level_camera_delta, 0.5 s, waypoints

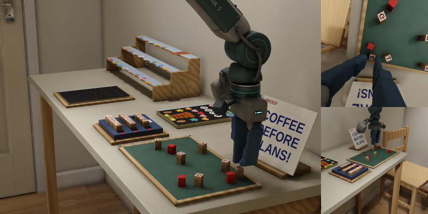R 180 459 1092, 0 100 1, -34 -1 94, 21. Camera 502, 0 30 95, 100 0 0

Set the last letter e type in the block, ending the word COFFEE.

R500521499
